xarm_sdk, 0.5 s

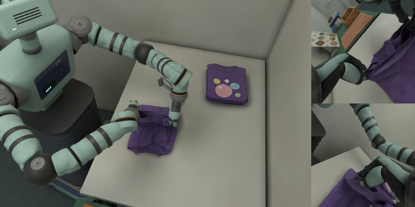R 444 44 137, -7 24 -97, -26 93 25, 0, tips 13 29 105, 19 41 105, 3 41 105. L 603 90 137, -1 22 -98, -26 94 21, 0, tips 14 -35 102, 18 -47 104, 3 -47 104. Base. Camera 803 -487 1018, -27 55 -79, 90 44 0
right.set_servo_cartesian([444.5, 43.7, 137.3, 165.3, -0.1, -164.4])
right.set_gripper_position(0)
right.move_thumb(12.6, 29.4, 104.5)
right.move_index(18.6, 41.2, 105.2)
right.move_middle(2.7, 41.4, 105.3)
left.set_servo_cartesian([602.9, 89.9, 137.0, 167.8, 2.8, -164.9])
left.set_gripper_position(0)
left.move_thumb(13.8, -35.1, 102.3)
left.move_index(17.5, -47.4, 104.0)
left.move_middle(3.2, -46.9, 103.6)
base.move(0.0, 0.0, 0.0)

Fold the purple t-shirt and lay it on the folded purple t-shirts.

right.set_servo_cartesian([450.5, 5.9, 97.0, 158.0, -0.1, -164.0])
right.move_thumb(14.5, 47.7, 97.6)
right.move_index(16.0, 29.8, 100.4)
right.move_middle(3.9, 36.5, 102.4)
left.set_servo_cartesian([608.3, 52.6, 97.9, 161.2, 5.9, -166.4])
left.move_thumb(14.5, -44.9, 98.3)
left.move_index(17.1, -40.0, 101.1)
left.move_middle(4.1, -45.3, 103.6)
base.move(0.1, 0.0, 0.0)
